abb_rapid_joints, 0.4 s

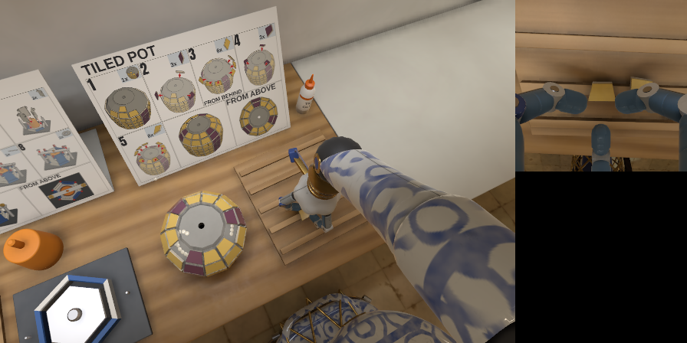R joints -32 30 -36 115 25 43 98, 474 20 53, 0 -1 -100, -45 -89 1, 29, tips 0 -22 133, 19 11 133, -20 11 133. Torso joints 483. Base. Camera 357 241 713, 34 -22 -91, -44 -90 5
MoveAbsJ [-32.3,30.4,-35.8,114.6,25.1,42.6,98.0], vmax, fine, tool0;
g_MoveTo 29.1;
Set_thumb [0.0,-22.4,132.9];
Set_index [19.5,11.0,133.1];
Set_middle [-19.9,11.4,132.9];
Set_torso [483.0];
Set_base [0.0,0.0,0.0];

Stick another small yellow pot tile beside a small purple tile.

MoveAbsJ [-30.0,33.5,-33.2,115.5,28.0,38.7,95.6], vmax, fine, tool0;
g_MoveTo 29.6;
Set_thumb [0.0,-22.4,133.0];
Set_index [19.4,11.0,133.1];
Set_middle [-19.9,11.4,132.8];
Set_base [0.0,-0.2,0.0];
